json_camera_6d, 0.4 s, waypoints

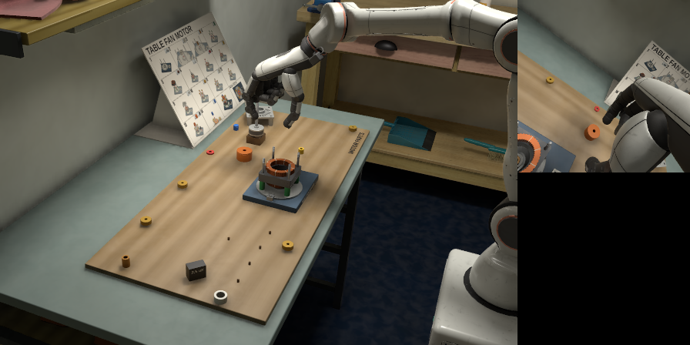R 30 -136 1453, -7 87 50, -93 -24 28, 42, tips 21 22 173, 22 110 173, 9 62 106, -14 57 94, -30 55 84. Base. Camera 766, 4 -86 -50
{"arm": {"position": [0.030, -0.136, 1.453], "rotation": [-0.363, 0.440, -0.821, -0.929, -0.240, 0.282], "gripper": 0.042, "thumb": [0.021, 0.022, 0.173], "index": [0.022, 0.110, 0.173], "middle": [0.009, 0.062, 0.106], "ring": [-0.014, 0.057, 0.094], "little": [-0.030, 0.055, 0.084]}, "base": [0.000, 0.000, 0.000]}

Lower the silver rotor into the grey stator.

{"arm": {"position": [0.016, -0.172, 1.504], "rotation": [-0.362, 0.447, -0.818, -0.928, -0.256, 0.271], "gripper": 0.024, "thumb": [0.023, 0.035, 0.155], "index": [0.024, 0.092, 0.157], "middle": [0.009, 0.062, 0.106], "ring": [-0.014, 0.057, 0.094], "little": [-0.030, 0.054, 0.084]}, "base": [0.000, 0.000, -0.001]}
